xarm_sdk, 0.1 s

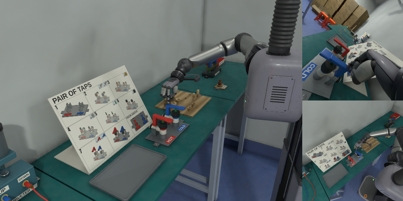R 430 -188 116, 10 35 -93, 47 81 36, 0, tips 18 37 67, 15 39 104, 5 37 62, -8 34 56. Base. Camera 229 861 639, 23 -87 -43, -97 -25 -3
arm.set_servo_cartesian([430.0, -188.1, 116.1, 159.0, -4.7, 151.9])
arm.set_gripper_position(0)
arm.move_thumb(17.8, 36.8, 67.5)
arm.move_index(15.0, 38.7, 104.1)
arm.move_middle(5.2, 36.9, 62.4)
arm.move_ring(-8.2, 33.6, 55.7)
base.move(0.0, 0.0, 0.0)

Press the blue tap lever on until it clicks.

arm.set_servo_cartesian([430.0, -188.5, 113.0, 159.4, -4.6, 151.9])
arm.move_thumb(17.7, 36.7, 67.5)
arm.move_index(14.9, 36.9, 103.0)
arm.move_middle(5.2, 36.8, 62.3)
arm.move_ring(-8.2, 33.6, 55.6)
base.move(-0.1, -0.2, 0.0)
